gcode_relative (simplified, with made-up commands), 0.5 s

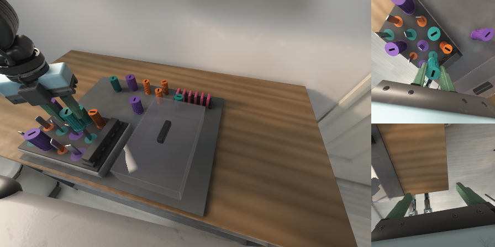R 411 -282 1083, 0 0 -100, 0 -100 0, 110. L 400 349 938, 0 0 -100, 47 -88 0, 30. Base. Head 11 52. Camera 212 15 1223, 60 12 -79, 20 -98 0

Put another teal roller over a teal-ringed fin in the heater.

T2 G91 G1 X0.6 Y-0.1 Z-42.6 A0.0 B0.0 C0.0 S0.5
